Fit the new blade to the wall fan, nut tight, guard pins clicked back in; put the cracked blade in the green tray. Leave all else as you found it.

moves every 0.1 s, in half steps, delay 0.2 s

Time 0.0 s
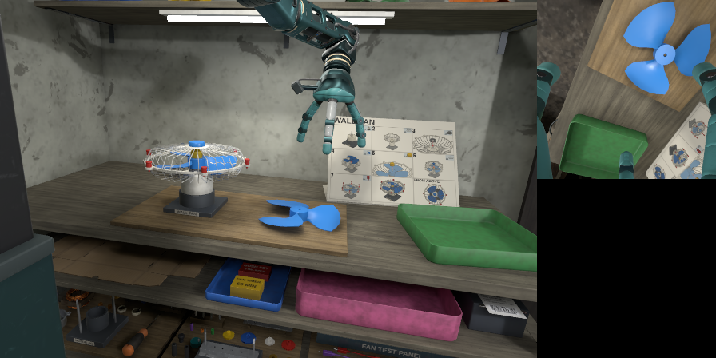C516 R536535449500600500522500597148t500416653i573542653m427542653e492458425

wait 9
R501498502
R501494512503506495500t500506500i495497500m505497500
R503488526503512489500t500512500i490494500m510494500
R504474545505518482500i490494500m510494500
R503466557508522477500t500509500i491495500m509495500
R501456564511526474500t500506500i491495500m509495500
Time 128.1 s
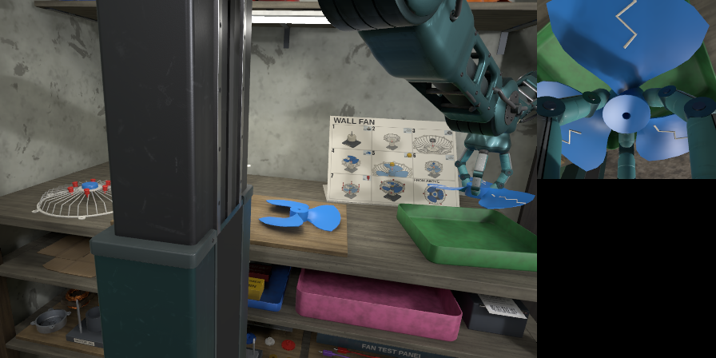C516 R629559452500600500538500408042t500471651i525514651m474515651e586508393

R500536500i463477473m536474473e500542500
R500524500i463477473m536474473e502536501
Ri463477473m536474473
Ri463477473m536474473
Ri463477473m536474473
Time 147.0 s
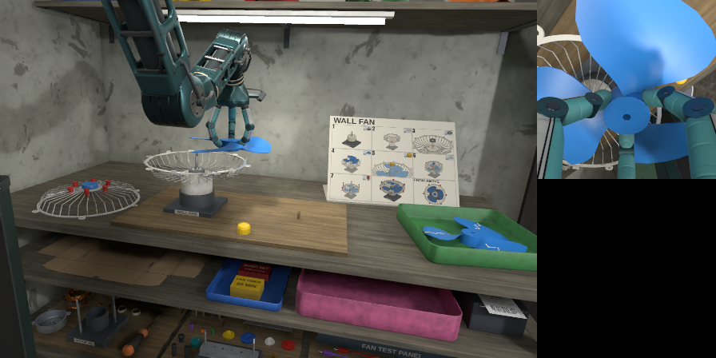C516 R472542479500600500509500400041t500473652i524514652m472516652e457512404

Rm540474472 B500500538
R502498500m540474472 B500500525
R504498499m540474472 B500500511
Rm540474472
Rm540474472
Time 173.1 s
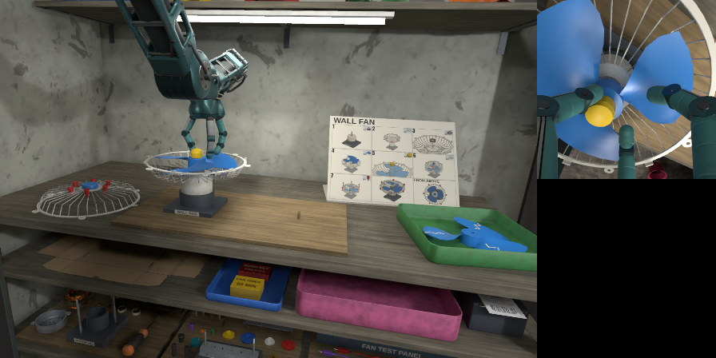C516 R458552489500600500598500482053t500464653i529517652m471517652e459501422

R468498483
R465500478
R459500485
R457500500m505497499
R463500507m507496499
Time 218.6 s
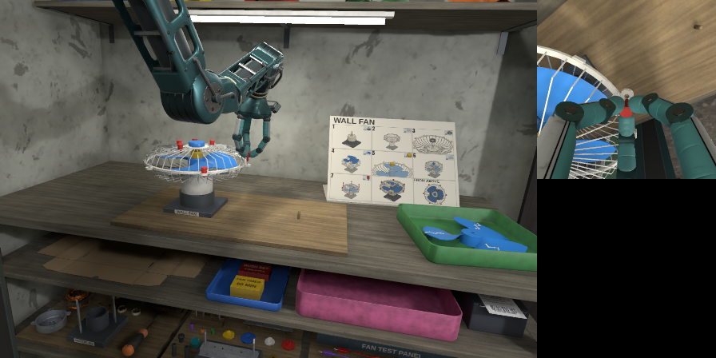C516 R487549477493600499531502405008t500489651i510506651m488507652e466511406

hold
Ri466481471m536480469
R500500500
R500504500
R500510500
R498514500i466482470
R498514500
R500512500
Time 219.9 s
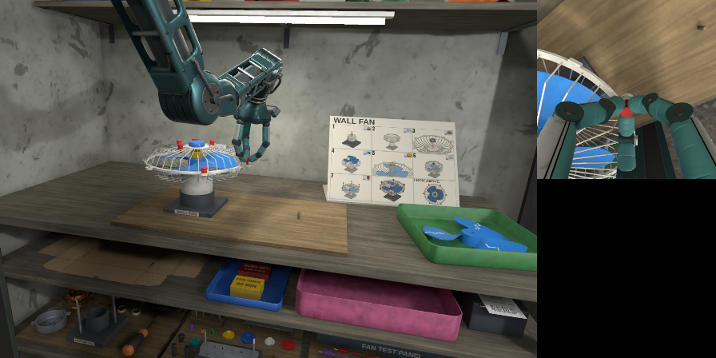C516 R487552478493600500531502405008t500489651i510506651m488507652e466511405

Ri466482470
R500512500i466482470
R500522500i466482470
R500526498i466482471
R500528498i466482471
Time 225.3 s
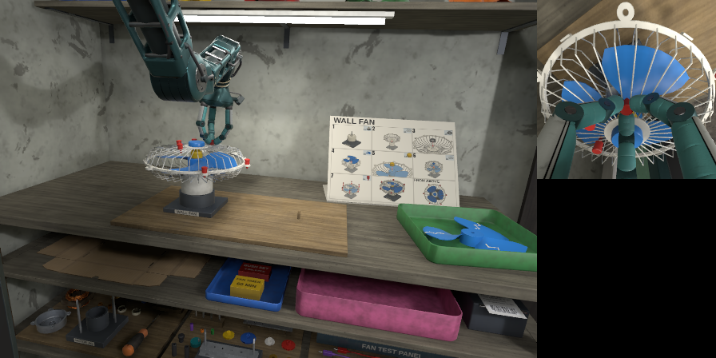C516 R460544495492599491531494405008t500488651i511506652m489506651e456503421

R510494510502500498500
R523488524504500497500
R538490542508500497500
R549498554509500494500
R555502557511500494500
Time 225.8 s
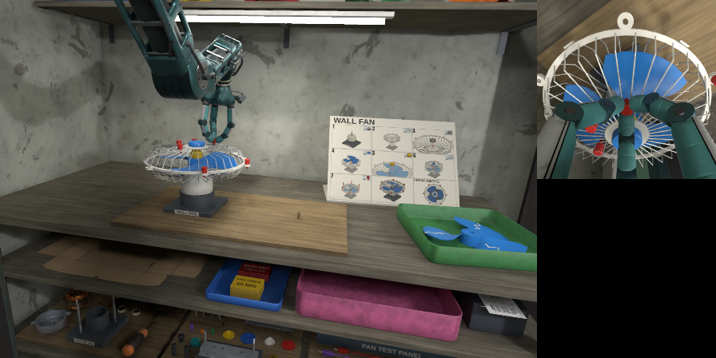C516 R462543497493599492531495405008t500488651i511506652m489506651e457501423

R551506556513500494500
R535518538
R518528519506500497500
R507526507
R500518502
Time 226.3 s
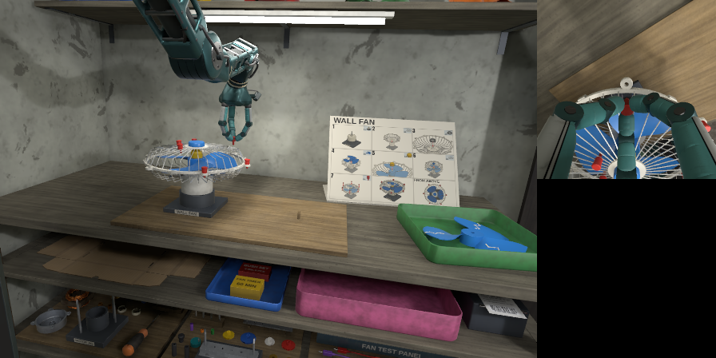C516 R474545511497600500531501405008t500488651i511506652m489506651e463491431

R500508502
R500506500
hold
hold
hold
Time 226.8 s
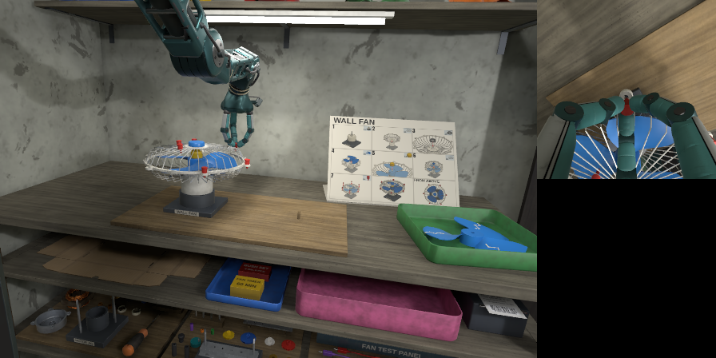C516 R475549512498600502531502405008t500488651i511506652m489506651e463491431

R496502501498500498500
R496506501495500495500
R496510501i465481469m535481469
R498514500i465481469m535481469
R500514500i465481469m535481469
R500512500i465481469m535481469
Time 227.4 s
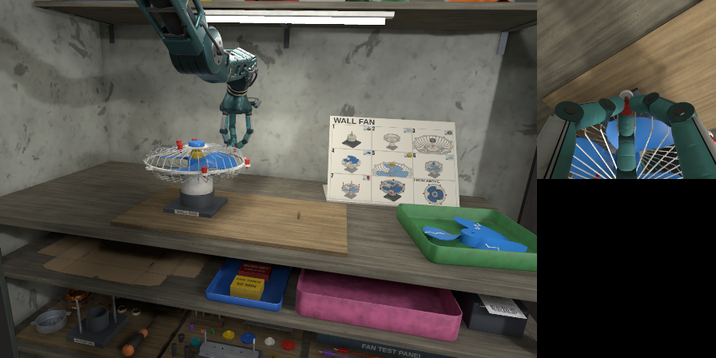C516 R475550512500600500531500405008t500488651i511506652m489506651e463490432

Ri465481469m535481469
Ri465481469m535481469
Ri465482469m535482469
R502506500i465482469m535482469
R502506498i465482469m535482469
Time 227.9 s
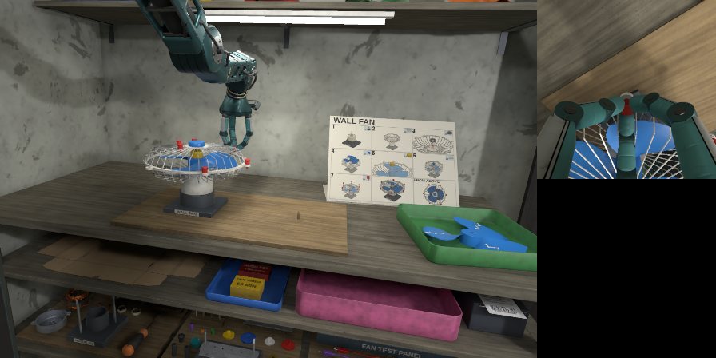C516 R475552512500600500531500405008t500489651i511506651m489506651e462489432

R502512498i465482470m535482470
R502522498i465482470m535482470
R502526498t500525483i465482470m535482470
R500528498i465482469m535482470
R500528498i465482470m535482471
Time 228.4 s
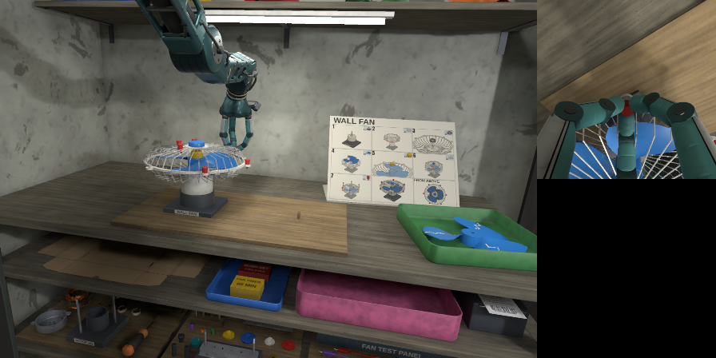C516 R475553512500600500531500405008t500489651i511506651m489506651e463489432

R500518500i465482470m535482471
R502512498i465482470m535482470
R502506498i465482470m535482470
Ri465482470m535482470
Ri465482470m535482470
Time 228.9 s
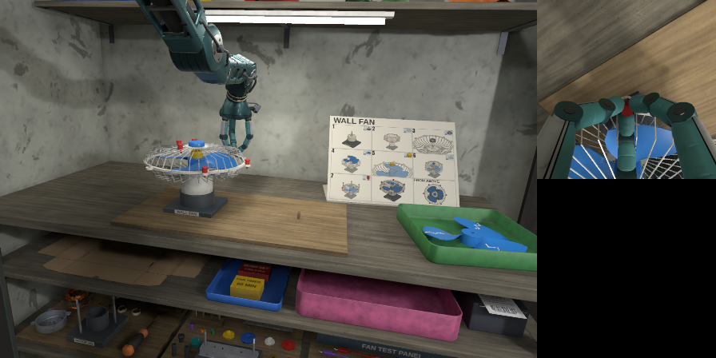C516 R475554512500600500531500405008t500488650i511506651m489506651e463489433

R500506498i465482470m535482470
Ri465482470m535482470
Rt500520488i471486479m528486479
R500508500t500507497i489495495m511495495
Rt500499500i500500501m500500501
Rt500499500i501500500m499500500
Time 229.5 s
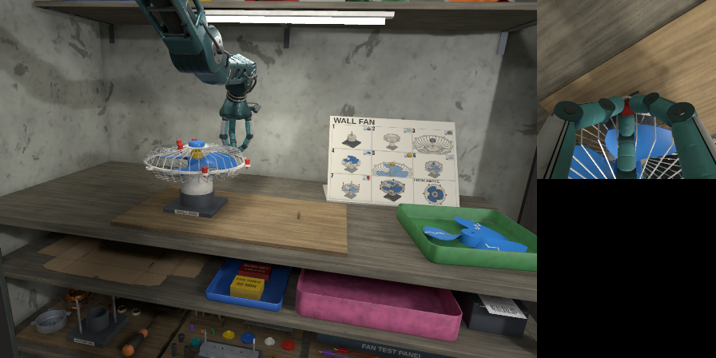C516 R475554512500600500531500405008t500488651i511506651m489506651e463489432

R502508498t500498499i501501499m499501499
R502504500t500498499i501501499m498501499
R500500500
R500496500t500499500i501501500
R500492498t500501500
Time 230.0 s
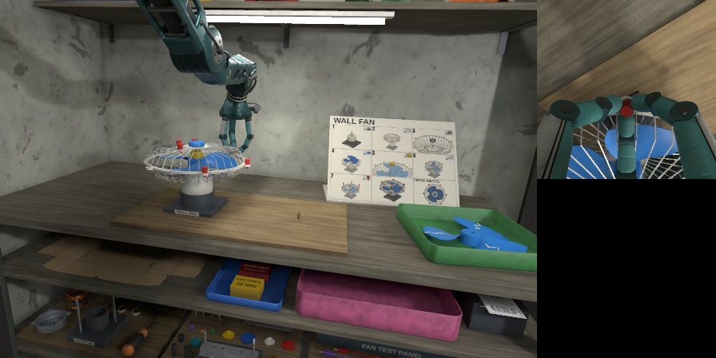C516 R475554512500600500531500405013t500485650i513507652m487507651e463489432

hold
R500496500t500501500
hold
hold
R500478500
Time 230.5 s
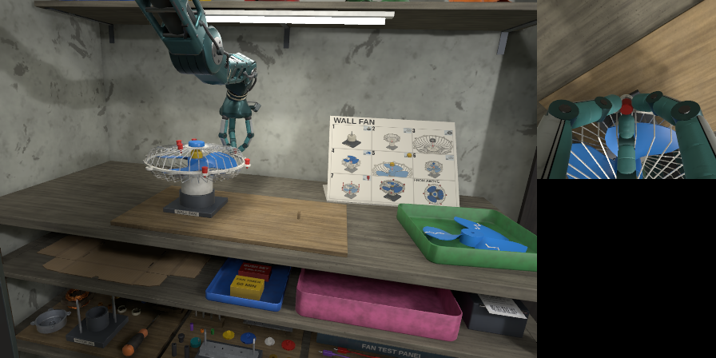C516 R475553512500600500531500405015t500485650i514508652m486508651e463490432

R497456496
R477446488496500499500t500499501i501501500m499501501
R451450476491500498500t500497501i502501500m498501501
R425462467487500496500i502501501
R409480460483498495500t500497501i502501501
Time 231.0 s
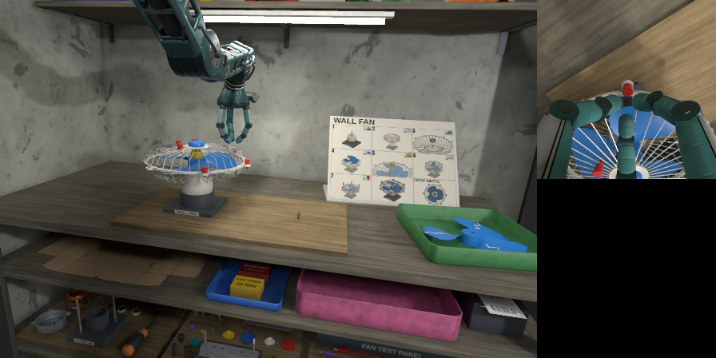C516 R472544511501600498531498405016t500485651i514508652m485508652e461491431

R405490456483498495500
R413494459485500495500m499501500
R437506469487500496500
R464520480
R486524490
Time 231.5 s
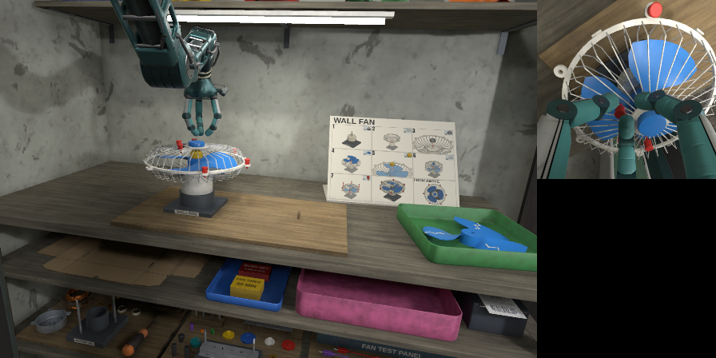C516 R451540501505599487531486406021t500481652i516509652m484509652e449497428

R497520494498500500500
hold
R500504500
hold
hold
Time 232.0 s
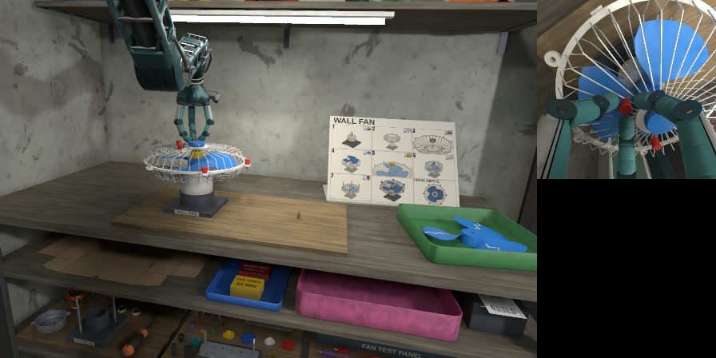C516 R447544498506598483531482407021t500481652i516509652m483510652e446499427

Rt500502500i498499500m502499500
Rt500504500i496498500m503498500
hold
Rt500504500i496497500m504498500
Rt500504500i495497500m504498500
Rt500504500m504498500
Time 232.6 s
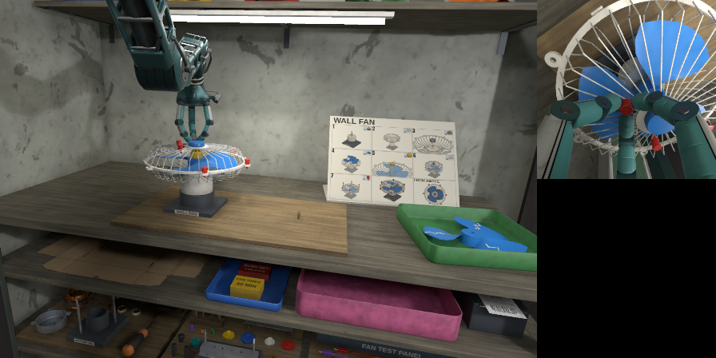C516 R447544498506598483531482407016t500485652i514508653m486508652e446498427

R500500498t500505497i492495495m507496496
Rt500516490i478487484m522488485
Rt500526481i467481470m533481471
Rt500528480i466480468m534480469
Rt500527482
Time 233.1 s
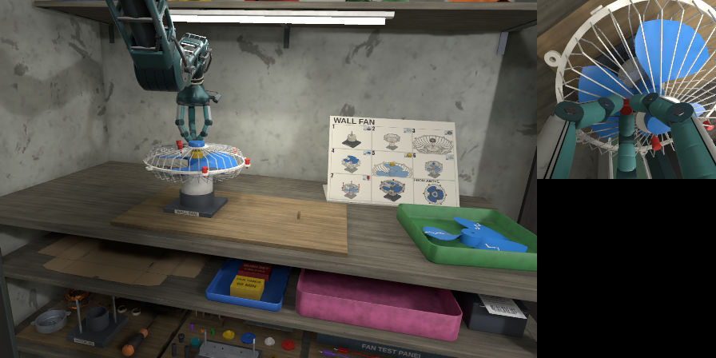C516 R447544498506598483531482407010t500487652i511506652m488507652e446499427

Ri467481470
hold
hold
R497494515502500502500
R494488532504500501500
R485490552509500504500
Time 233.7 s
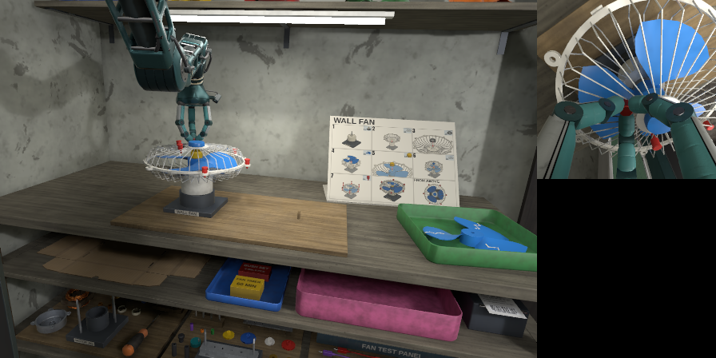C516 R446544498506598483531482407008t500488651i510506651m488507651e446499427

R478498567513500506500
R475502576514500508500
R476504571514500508500
R483516552511500506500
R491528528
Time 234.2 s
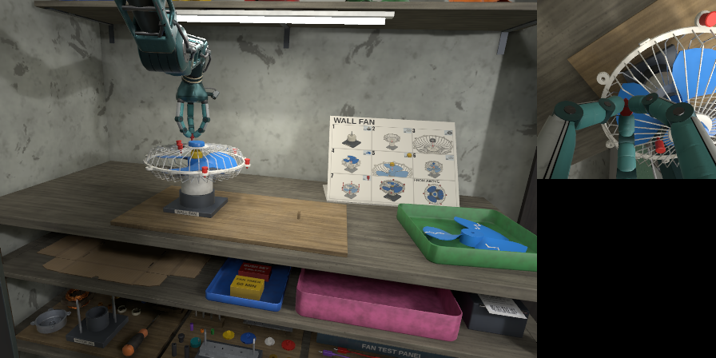C516 R442543514501600491532491406008t500488651i510506651m488507651e446489435

R496526511504500501500
R499516504
R500510500
hold
hold
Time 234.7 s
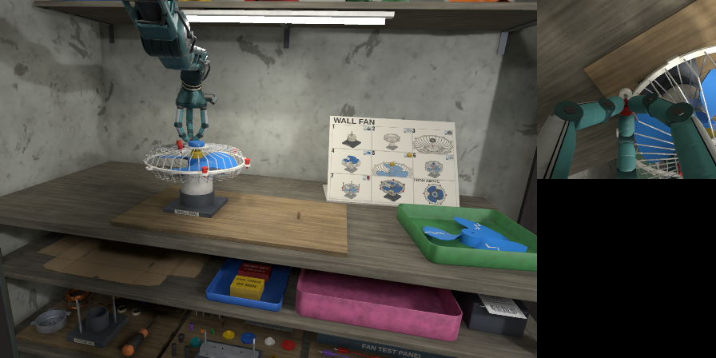C516 R440548520499600495532496405008t500488651i510506651m488507651e445482440

hold
hold
R500506498
R500510498500500498500
R500514498
R500512500
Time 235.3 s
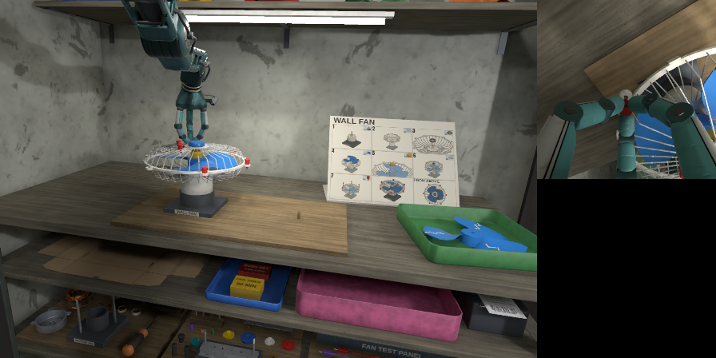C516 R440549519499600496532496405008t500488651i510506651m488507651e445482440

R500512500
R500510500
R500510500
R500508500
hold
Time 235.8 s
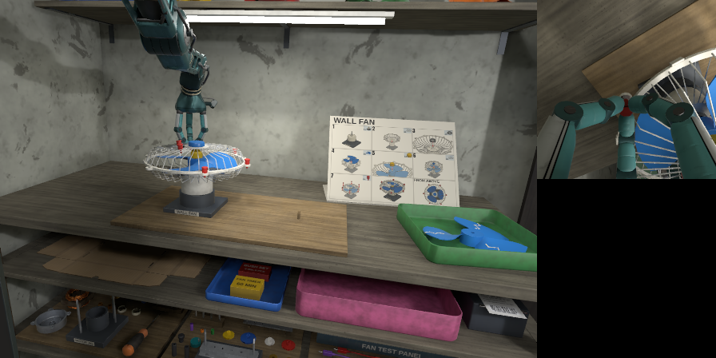C516 R439552519500600496532496405008t500488651i510506651m488507651e445481440

hold
hold
R500512500
R500522500
R500526500
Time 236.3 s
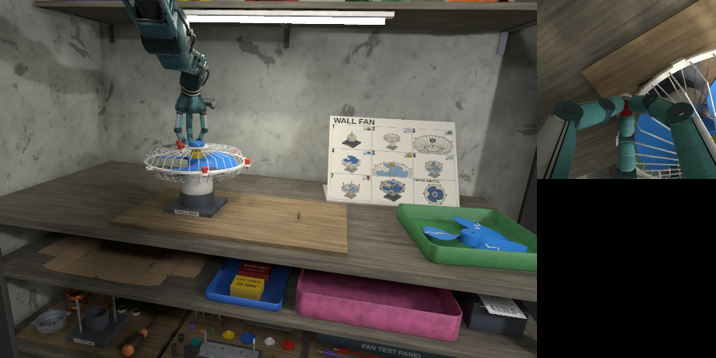C516 R439552519500600496532496405008t500488651i510506651m488507651e445481441

R500528498
Ri467482472m533480471
hold
R500512498
R500506498
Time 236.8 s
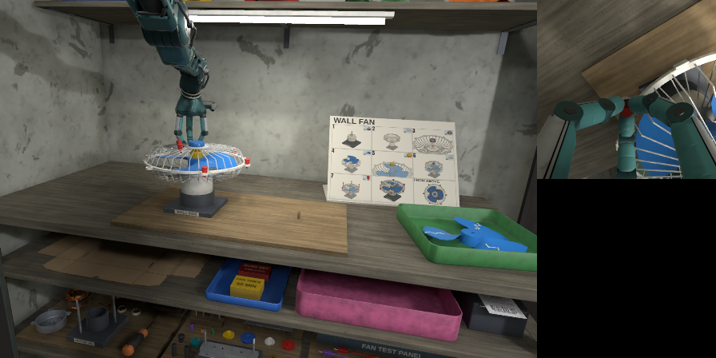C516 R439554519500600496532497405008t500488651i510506651m489507651e445477443

hold
R500506498
Rm533480470
Rm533480470
Rt500521487i474485480m526484479
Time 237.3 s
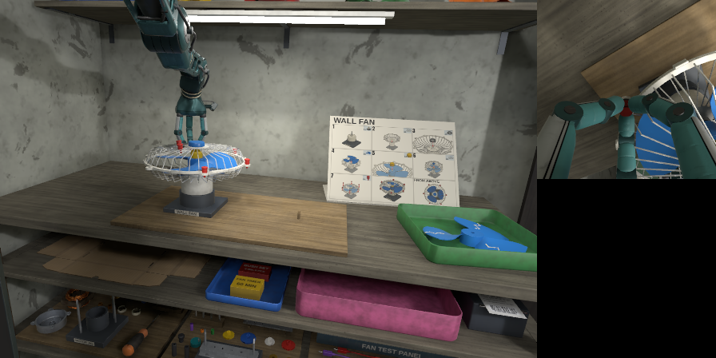C516 R439554519500600496532496405008t500488651i510506651m489507651e445479441

Rt500507497i490494495m510494495
R500508500t500499500i500500501m500500501
Rt500499500i501500500m499500500
R500506498t500498500i501501500m499501500
Rt500498500i501501499m498501500
R502502498m498501500
R502496498
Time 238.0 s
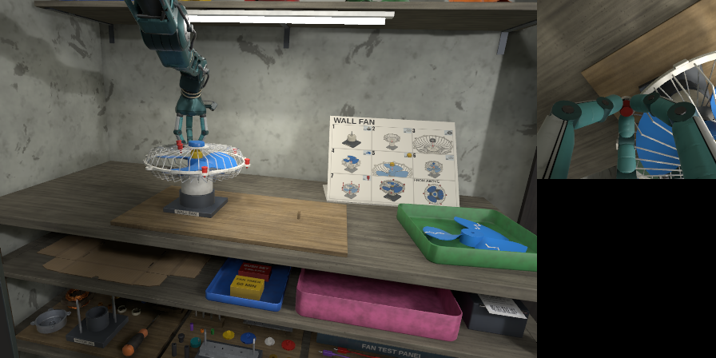C516 R439554519500600496532496405012t500486651i512507652m487508651e445479441

R502492498i501500499
hold
Ri501501500
Rt500498500i503502501
Rm499500501
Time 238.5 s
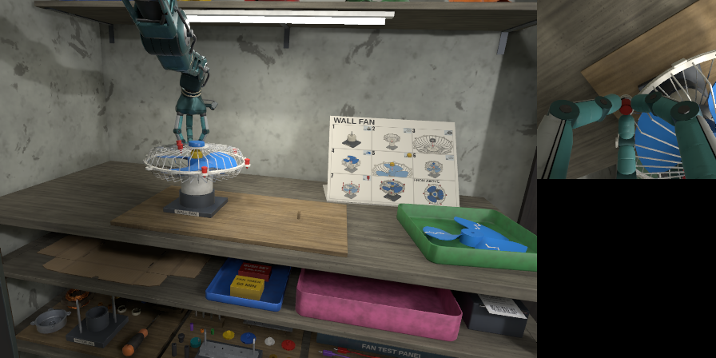C516 R440553519500600496532496405015t500484651i513507651m485508651e445481440

Rt500498501
R500490500i501501501m499501501
R500468500t500499501
R499452492500496500500t500499500
R497448472497488496500
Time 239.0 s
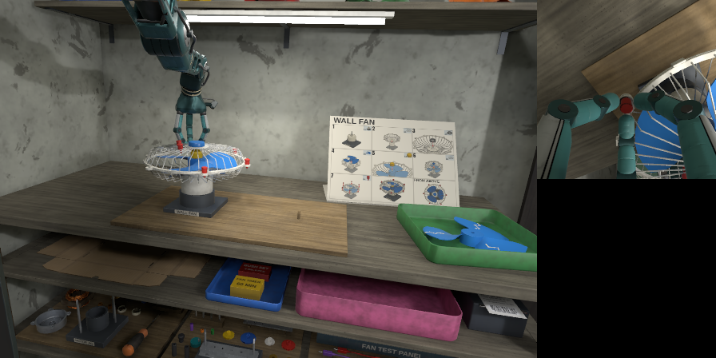C516 R439551519500600495532496405020t500482652i516509652m484509652e445481440

R497458450497478494500
R496474432497468492500
R496486421494464491500
R495492420494462489500m499501500
R494494422494462491500
